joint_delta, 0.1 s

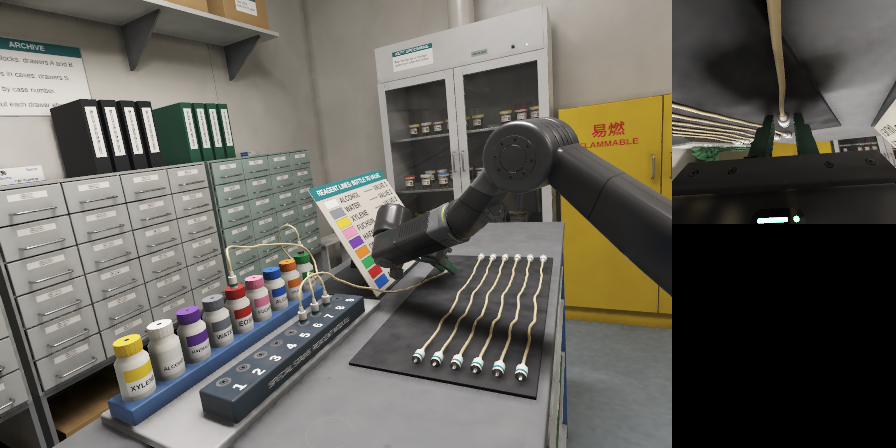R joints 20 63 49 -49 78 -71, 632 -430 23, -30 -68 -67, 92 -40 0, 23. Torso joints 339. Base. Camera 331 519 356, 53 -82 -19, -85 -52 -13

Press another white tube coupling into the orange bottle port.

R500501498501502498477 B500500500
